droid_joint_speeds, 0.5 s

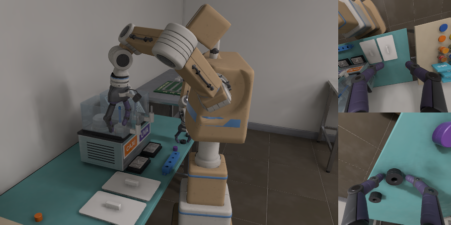R joints 47 66 -124 108 -20 -49 100, 134 -463 17, 7 -25 -97, 96 26 0, 50, tips 0 -33 146, 0 33 147. L joints 150 45 -128 115 -77 36 37, 347 330 474, 8 -4 -100, 42 91 0, 48, tips 0 33 146, 0 -32 146. Torso joints 590. Base. Camera 106 1172 868, 7 -93 -37, -100 -9 3

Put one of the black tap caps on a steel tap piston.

[0.00, 0.00, 0.00, 0.00, 0.00, 0.00, 0.00, 0.74, 0.000, 0.018, 0.000, 0.000, -0.020, 0.000, 0.00, 0.00, 0.00, 0.00, 0.00, 0.00, 0.00, 0.61, 0.000, 0.000, 0.000, 0.000, 0.000, 0.000, 0.000, 0.000, 0.000, 0.000]
